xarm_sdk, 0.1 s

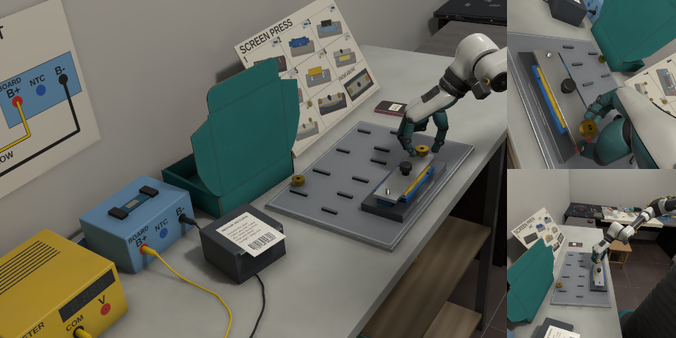R 346 -410 72, 0 -1 -100, 97 25 0, 32, tips 15 23 124, 24 70 126, 6 70 126, -10 40 65, -22 39 57. Base. Camera 281 760 771, 31 -79 -53, -95 -29 -12
arm.set_servo_cartesian([346.4, -409.5, 71.9, -180.0, 0.6, 104.4])
arm.set_gripper_position(280)
arm.move_thumb(14.9, 23.4, 124.4)
arm.move_index(23.7, 70.4, 125.8)
arm.move_middle(5.8, 69.6, 125.8)
arm.move_ring(-9.8, 40.5, 65.2)
arm.move_little(-21.6, 39.1, 57.4)
base.move(0.0, 0.0, 0.0)

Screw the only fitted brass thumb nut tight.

arm.set_servo_cartesian([347.1, -410.1, 71.3, -179.9, 0.0, 119.1])
arm.set_gripper_position(283)
arm.move_thumb(15.0, 23.5, 124.4)
arm.move_index(23.8, 69.5, 125.8)
arm.move_middle(5.8, 69.9, 125.8)
arm.move_ring(-9.9, 40.2, 65.1)
arm.move_little(-21.0, 39.1, 58.2)
base.move(0.0, 0.1, 0.0)
